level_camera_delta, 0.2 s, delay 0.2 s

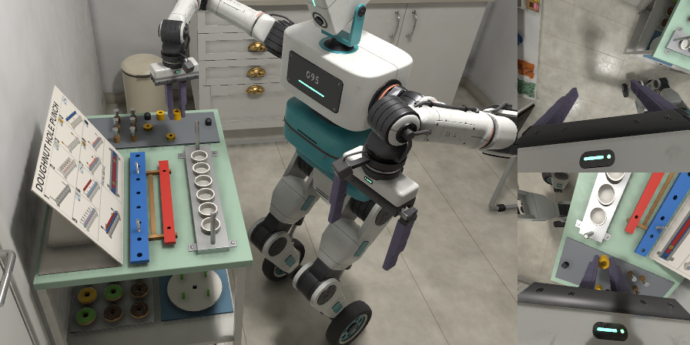R -198 843 1280, -1 100 0, -90 -1 -44, 24. L 228 672 637, 0 100 0, -61 0 79, 128. Base. Camera 972, 4 64 77, 100 -6 0

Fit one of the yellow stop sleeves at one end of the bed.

R559467475501523500499 L500500500 B500500500
